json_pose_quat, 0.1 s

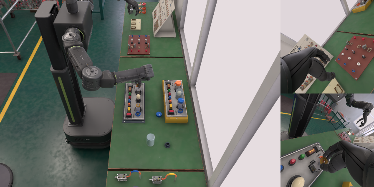R 439 -288 81, 0 0 -100, -35 94 0, 17, tips 13 21 105, 21 51 106, 6 51 106, -8 36 47, -18 35 43. L 393 359 191, 0 0 -100, -97 26 0, 36, tips 13 -15 105, 20 -64 106, 6 -64 105, -9 -34 55, -18 -33 50. Base. Camera 448 -1297 1090, 0 68 -74, 100 0 1
{"right": {"position": [0.439, -0.288, 0.081], "rotation": [0.000, 0.179, -0.984, -0.001], "gripper": 0.017, "thumb": [0.013, 0.021, 0.105], "index": [0.021, 0.051, 0.106], "middle": [0.006, 0.051, 0.106], "ring": [-0.008, 0.036, 0.047], "little": [-0.018, 0.035, 0.043]}, "left": {"position": [0.393, 0.359, 0.191], "rotation": [0.000, 0.609, -0.793, 0.000], "gripper": 0.036, "thumb": [0.013, -0.015, 0.105], "index": [0.020, -0.064, 0.106], "middle": [0.006, -0.064, 0.105], "ring": [-0.009, -0.034, 0.055], "little": [-0.018, -0.033, 0.050]}, "base": [0.000, 0.000, 0.000]}

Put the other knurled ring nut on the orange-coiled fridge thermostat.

{"right": {"position": [0.439, -0.288, 0.078], "rotation": [0.001, 0.179, -0.984, -0.001], "gripper": 0.002, "thumb": [0.014, 0.035, 0.101], "index": [0.019, 0.044, 0.104], "middle": [0.005, 0.045, 0.104], "ring": [-0.009, 0.035, 0.047], "little": [-0.018, 0.034, 0.043]}, "left": {"rotation": [0.001, 0.609, -0.794, 0.000], "gripper": 0.037, "thumb": [0.012, -0.014, 0.105]}}
